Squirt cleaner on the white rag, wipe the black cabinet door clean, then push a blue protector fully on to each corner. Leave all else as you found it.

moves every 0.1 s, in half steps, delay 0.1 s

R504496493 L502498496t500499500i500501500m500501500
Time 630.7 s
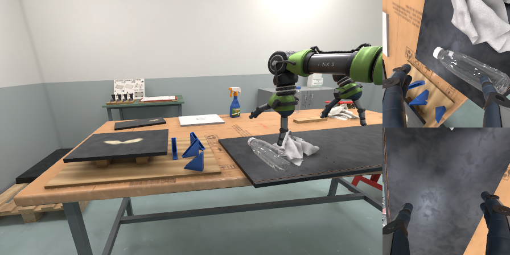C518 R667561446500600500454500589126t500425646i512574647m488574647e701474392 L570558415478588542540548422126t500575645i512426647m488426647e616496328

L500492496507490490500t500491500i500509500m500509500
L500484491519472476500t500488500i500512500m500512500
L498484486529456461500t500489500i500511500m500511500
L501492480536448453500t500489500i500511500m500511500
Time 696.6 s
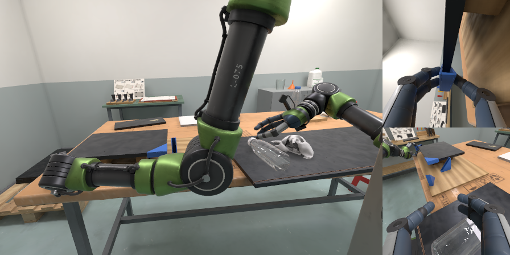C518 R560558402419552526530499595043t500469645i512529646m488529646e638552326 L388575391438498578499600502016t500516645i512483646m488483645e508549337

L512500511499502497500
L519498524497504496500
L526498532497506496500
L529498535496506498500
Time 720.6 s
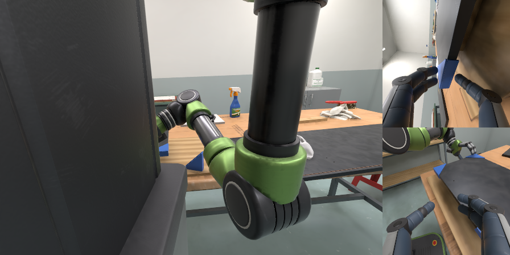C518 R448558387419553526532502595043t500469645i512529647m488529647e528552312 L379574453590521537482598488031t500525645i512476646m488477646e386537365

L422424547498508499500
L443406563496510500500
L463392571496512500500
L476390569496512500500
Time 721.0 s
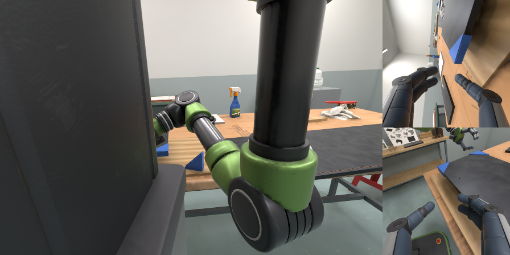C518 R448559383420554526533504594043t500469645i512529647m488529647e529551307 L366563460592521533482598488031t500525645i512476646m488477646e374523376

L485416546
L494448524
hold
L503490499500502500500
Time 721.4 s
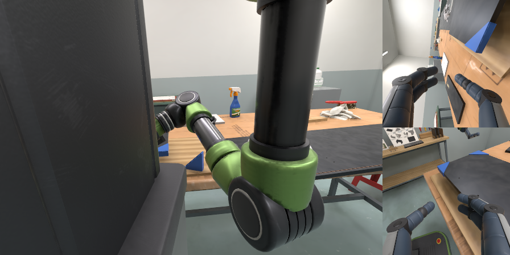C518 R448559383419553526533504594043t500469645i512529647m488529647e529551307 L364551468594521528482597487031t500525645i512476646m488477646e368508387

hold
L502498496
hold
hold
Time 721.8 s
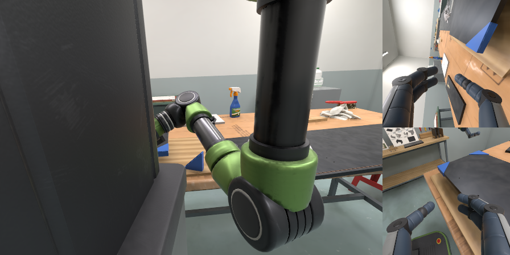C518 R448559383419553526533504594043t500469645i512529647m488529647e529551307 L364551468594521528482597487031t500525645i512476646m488477646e368507388

R502498496
B501497500
B502489500
B505476500
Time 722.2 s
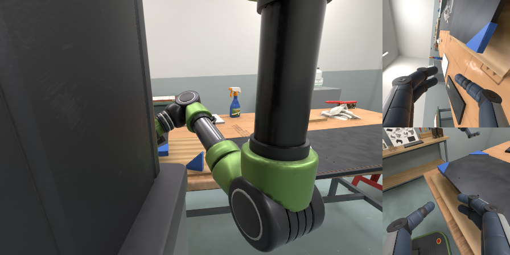C518 R448559383420554526533504594043t500469645i512529647m488529647e530551307 L364551468594521528482598487031t500525645i512476646m488477646e368507388

B508463499
B511452499
B512445499
L506496497 B514439500
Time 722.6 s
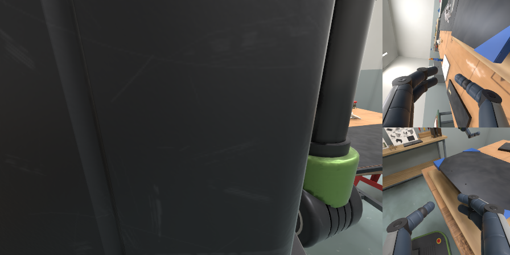C518 R466559385420553526533504594043t500469645i512529647m488529647e544551308 L381551470594521527482597487031t500525645i512476646m488477646e383508389

B514436499
B514436499
B513439499
B512445500
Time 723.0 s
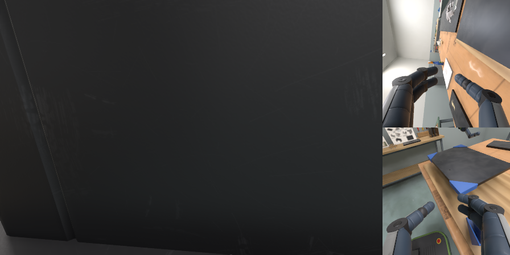C518 R493559388420553526533504594043t500469645i512529647m488529647e571551311 L409551473594521527482597487031t500525645i512476646m488477646e409507392

B510453499
B508462499
B506474500
R495500497 B503487500
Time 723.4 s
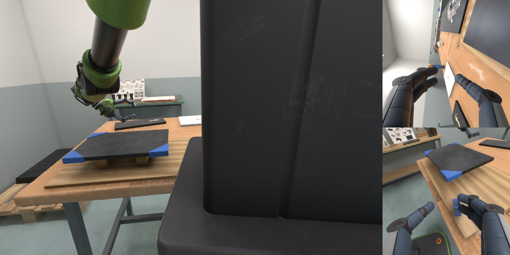C518 R513559389419553526533504594043t500469645i512529647m488529647e591551313 L429550475594521527481597487031t500525645i512476646m488477646e430507395

hold
hold
hold
hold
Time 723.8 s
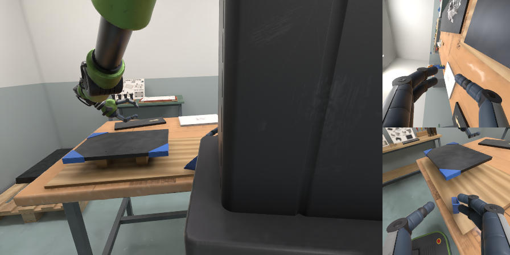C518 R513559389420554526533504594043t500469645i512529647m488529647e595551313 L429551475594521527482598487031t500525645i512476646m488477646e434507395

hold
hold
hold
hold
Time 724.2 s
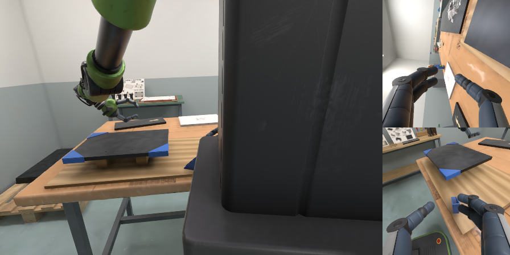C518 R514559390420553526533504594043t500469645i512529647m488529647e595551313 L430550475594521527482597487031t500525645i512476646m488477646e434507395

hold
hold
hold
hold
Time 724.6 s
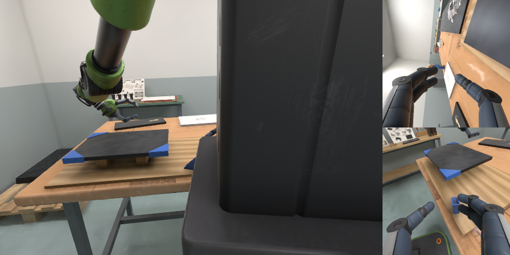C518 R514559389420554526533504594043t500469645i512529647m488529647e595551313 L430551475594521527482598487031t500525645i512476646m488477646e434507395

R515522510503502499500
R524546524505502496500
R520568531505502494500
R509572527504500493500
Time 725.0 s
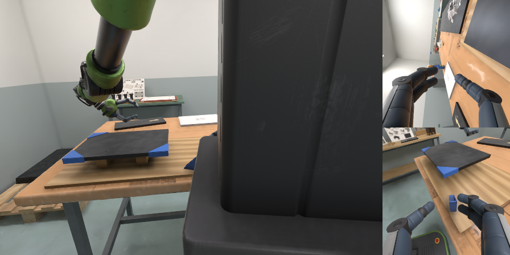C518 R516563392420554527534502594043t500469645i512529647m488529647e595551313 L430551475594521527482597487031t500525645i512476646m488477646e434507395

R502556517503500495500
hold
hold
R501502498
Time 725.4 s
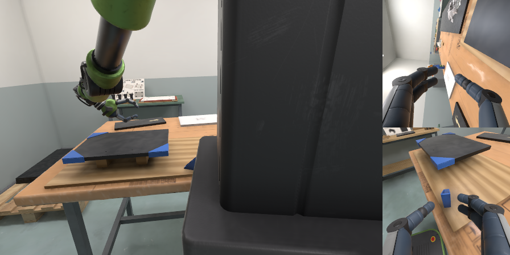C518 R516571395422556528534500594043t500469645i512529647m488529647e594552314 L430551475594521527482597487031t500525645i512476646m488477646e434507395

hold
hold
R479520505t500505500i500495500m500495500
R459542510
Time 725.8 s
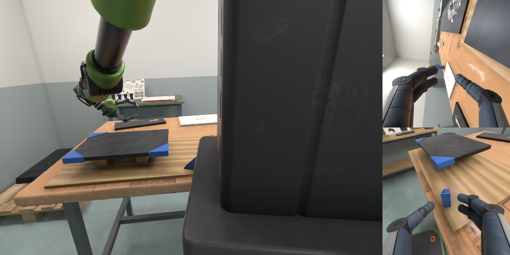C518 R516572395422556528534500594043t500469645i512529647m488529647e594552314 L430551475594521527482597487031t500525645i512476646m488477646e434507395

R444560516t500505500i500495500m500495500
R444562516t500505500i500495500m500495500
R460546511t500504500i500495500m500495500
Rt500505500i500495500m500495500
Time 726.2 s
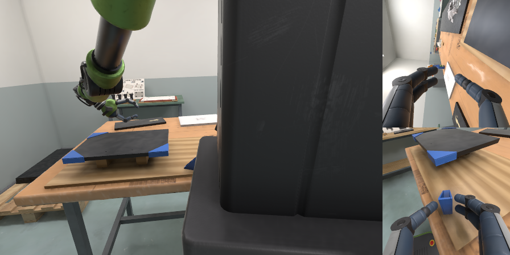C518 R508580398422556528534500594030t500476645i512523646m488523646e593552319 L430551475594521527482597487031t500525645i512476646m488477646e434507395

R494508499t500504500i500495500m500495500
Rt500504500i500495500m500495500
Rt500504500i500495500m500495500
Rt500502500i500495500m500495500
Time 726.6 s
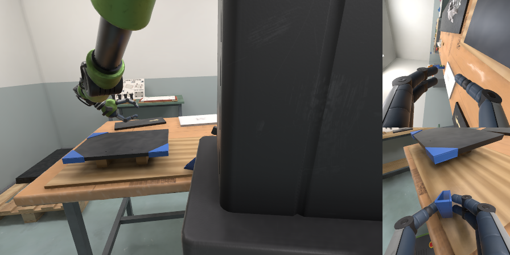C518 R506583398422556528534500594020t500481645i512517647m488518647e592552320 L430551475594521527482597487031t500525645i512476646m488477646e434507395

Rt500503499i500498499m500498499
Rt500510496i500493497m500493497
Rt500516493i500489495m500489495
Rt500516493i500488495m500488495
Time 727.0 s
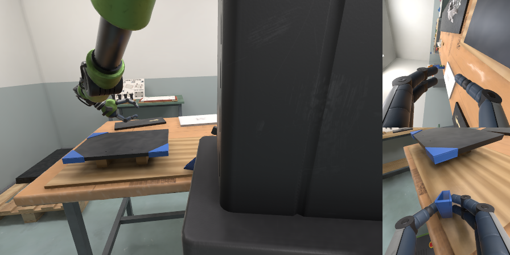C518 R506583398422556528534500594017t500482645i512516646m488516646e592552320 L430551475594521527482597487031t500525645i512476646m488477646e434507395

Ri500487495m500487495
hold
R504482497
R509452496
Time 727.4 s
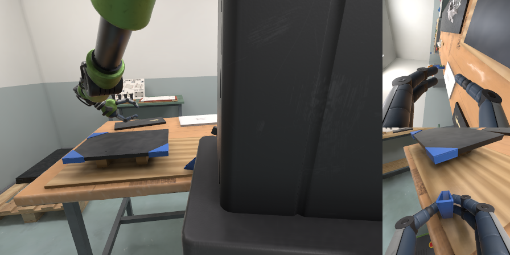C518 R506583398422556528534500594016t500483644i512516646m488516646e592552320 L430551475594521527482597487031t500525645i512476646m488477646e434507395

R512426508507498499500
R509418530521496499500
R499432563537494499500
R485462594552492500500
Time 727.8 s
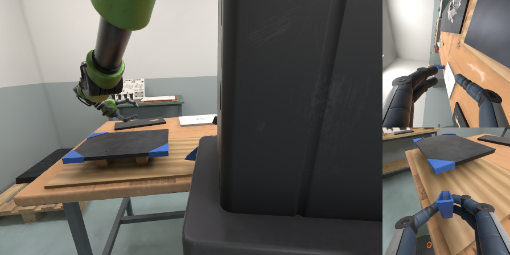C518 R507572400422554531533495594016t500483644i512516646m488516646e592552321 L430551475594521527482598487031t500525645i512476646m488477646e434507395

R475486613562490498500
R470502624566490498500
R468504627569490497500
R470504628570490496500
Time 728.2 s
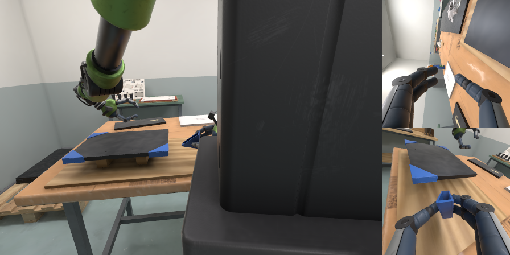C518 R503569419420543542528464589016t500483644i512516646m488516646e588551331 L430551475594521527482597487031t500525645i512476646m488477646e434507395

R469504630570490496500
R469502630573490495500
R469502630573488493500
R471500631574488491500
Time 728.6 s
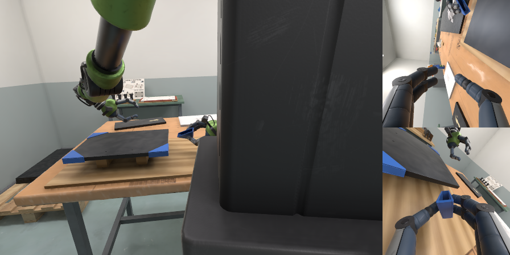C518 R497570440418526551522433571016t500483644i512516646m488516646e582548343 L430551475594521527482597487031t500525645i512476646m488477646e434507395

R469500630575488489500
R462500629578490489500
R454506620580490485500
R445514607582490481500
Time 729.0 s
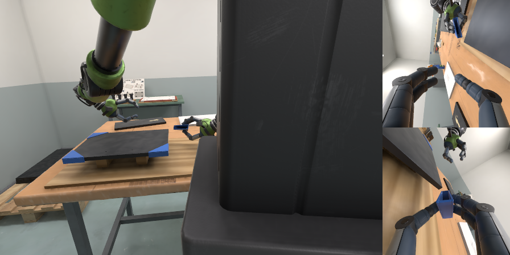C518 R491569461415508552515409538016t500483644i512516646m488516646e576542357 L430551475594521527482597487031t500525645i512476646m488477646e434507395

R444526574573492481500
R445534532553494485500
R457532500533498488500
R474520489
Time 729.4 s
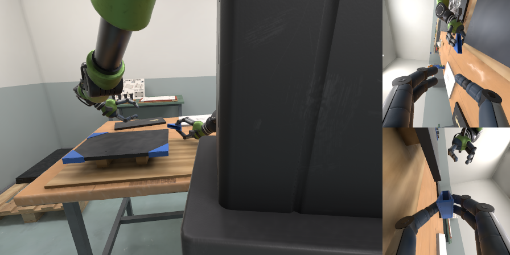C518 R482573473412497548505400503016t500483644i512516646m488516646e568532371 L430551475594521527482597487031t500525645i512476646m488477646e434507395

hold
hold
hold
hold
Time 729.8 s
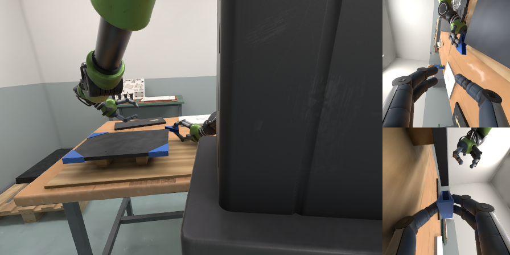C518 R480575472412496548503400498016t500483644i512516646m488516646e566531371 L430551475594521527482597487031t500525645i512476646m488477646e434507395

R492496494498502499500
R485494490497502496500
R484494487
R487494486
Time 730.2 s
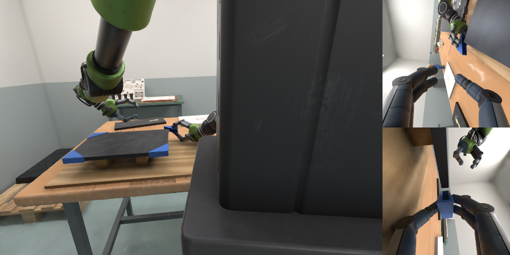C518 R478575471413498549502400499016t500483644i512516646m488516646e566531371 L430551475594521527482597487031t500525645i512476646m488477646e434507395

R492496489
R494498490
R496500491
R496500491
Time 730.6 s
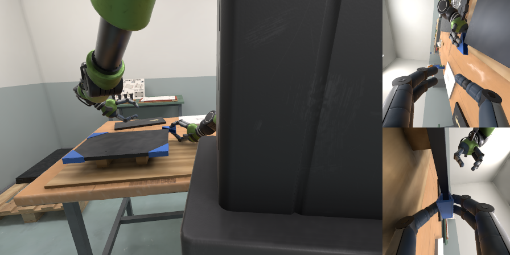C518 R477575470413498549501400499016t500483644i512516646m488516646e565531370 L430551475594521527482597487031t500525645i512476646m488477646e434507395

R497498489
R495498488
R492498485t500514495i500486495m500486495
R490498484
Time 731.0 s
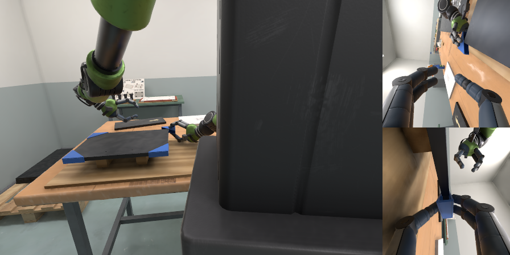C518 R476575469413498549501400499016t500483644i512516646m488516646e565532369 L430551475594521527482597487031t500525645i512476646m488477646e434507395

hold
hold
hold
hold
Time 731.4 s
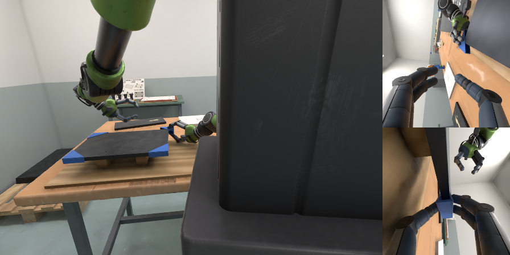C518 R474575467413498549501400499016t500483644i512516646m488516646e565533368 L430551475594521527482597487031t500525645i512476646m488477646e434507395

R491498486
R482498475500498500500
R473498466
R473498466
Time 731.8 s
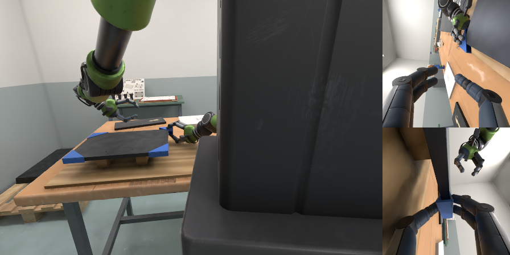C518 R473575466413498549501400499016t500483644i512516646m488516646e564533367 L430551475594521527482597487031t500525645i512476646m488477646e434507395

R477498470500498500500
R485498477
R490498481
R493498483
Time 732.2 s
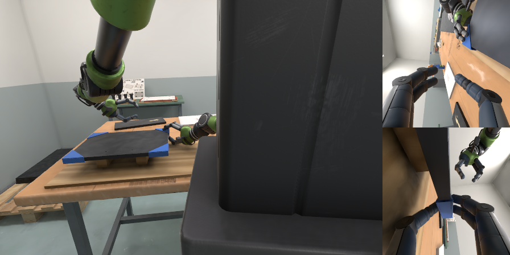C518 R469575461412498548501400499016t500483644i512516646m488516646e563534364 L430551475594521527482597487031t500525645i512476646m488477646e434507395

hold
hold
hold
hold
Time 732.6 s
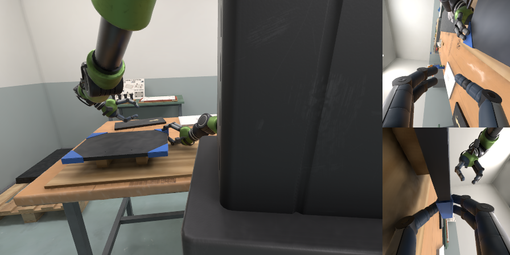C518 R468575460412498548501400499016t500483644i512516646m488516646e564535363 L430551475594521527482597487031t500525645i512476646m488477646e434507395

hold
R500496496499500497500t500510496i500490496m500490496
R502496496497500494500t500504499i500496499m500496499
R502496496496500491500t500499500i500501500m500501500
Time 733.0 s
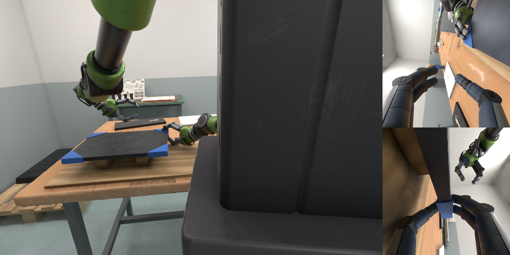C518 R468575460412499548501400500016t500482644i512516646m488516646e564535363 L430551475594521527482597487031t500525645i512476646m488477646e434507395

R501496498494500490500t500498500i500502500m500502500
R501496498496500491500t500497500i500503500m500503500
R503496499496500491500t500496500i500504500m500504500
R503496499t500496500i500506500m500505500
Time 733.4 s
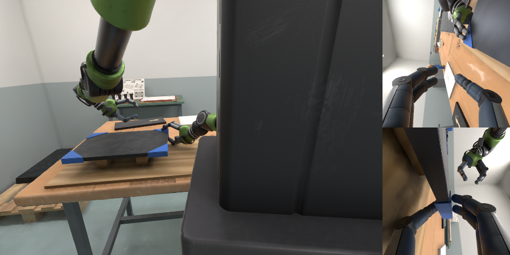C518 R468575460412505548496400503022t500479645i512519646m488519646e563535363 L430551475594521527482598487031t500525645i512476646m488477646e434507395

hold
Rt500498501m500503500
Ri500501500
hold
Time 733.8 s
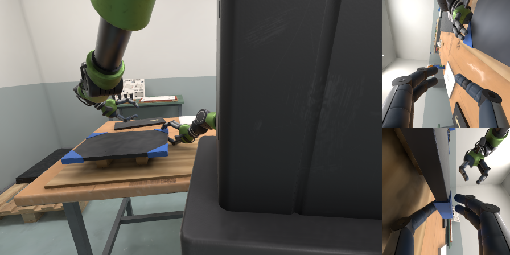C518 R468575460412507548494400504031t500476645i512524647m488523647e563535363 L430551475594521527482597487031t500525645i512476646m488477646e434507395

hold
hold
R533496506t500496500i500504500m500504500
R562490514t500494500i500506500m500506500
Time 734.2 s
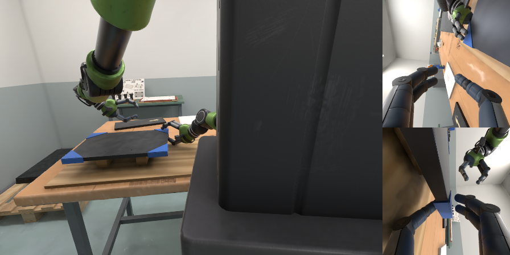C518 R468575460412507548494400504032t500475646i512524647m488524647e563535363 L430551475594521527482597487031t500525645i512476646m488477646e434507395

R584470521
R581444522501500503500
R559414517500502504500
R534392509499504506500
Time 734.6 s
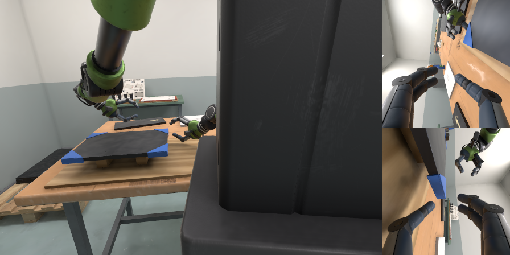C518 R480570464412507548494400504043t500469646i512530647m488530647e569537362 L430551475594521527482597487031t500525645i512476646m488477646e434507395

R513378500499504506500
R505380496499504506500
R503412495
R502448496
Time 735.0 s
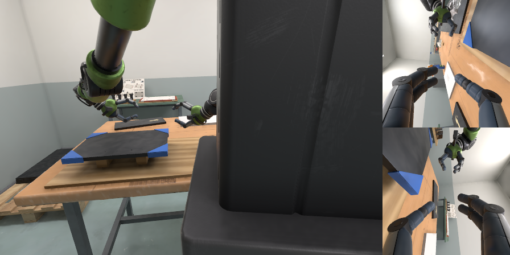C518 R483552464413505550497400504043t500469646i512530647m488530647e571539361 L430551475594521527482598487031t500525645i512476646m488477646e434507395

hold
R501492498
hold
hold
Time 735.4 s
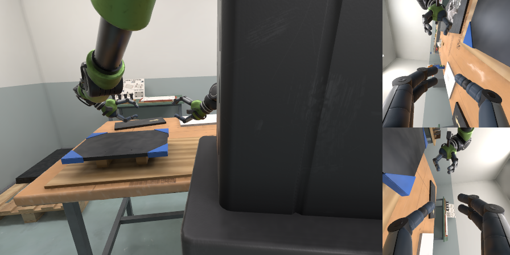C518 R483548464414504550498400505043t500469646i512530647m488530647e571539361 L430551475594521527482597487031t500525645i512476646m488477646e434507395

hold
hold
hold
hold
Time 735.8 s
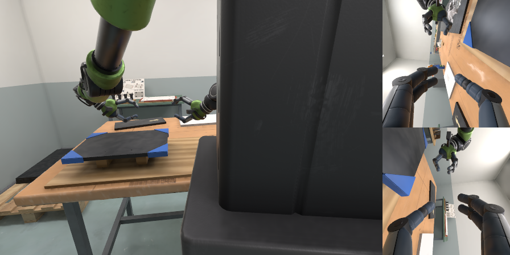C518 R482548464413504550498400504043t500469646i512530647m488530647e571539361 L430551475594521527482597487031t500525645i512476646m488477646e434507395

hold
hold
hold
hold
